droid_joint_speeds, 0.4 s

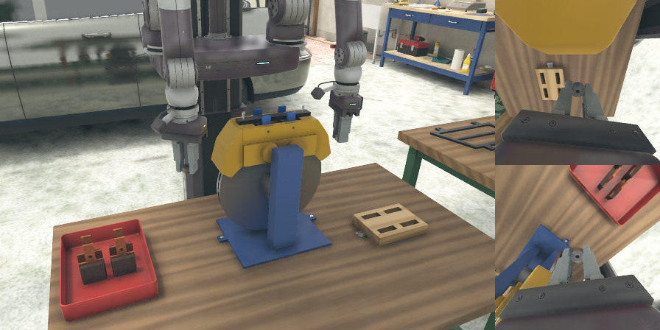R joints 6 19 57 90 0 13 -149, 376 -221 946, 1 0 -100, -60 -80 -1, 23. L joints 5 12 62 90 -2 15 76, 363 219 956, 1 1 -100, -98 18 -1, 23. Torso joints 844. Base. Camera 1196 -398 1377, -82 33 -46, 37 93 1

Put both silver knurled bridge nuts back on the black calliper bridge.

[-0.11, -0.61, -0.30, 0.39, 0.00, 0.52, -0.13, 1.00, -0.18, -0.60, -0.35, 0.37, 0.06, 0.57, 1.31, 1.00, 0.000, 0.000, 0.000, 0.000]
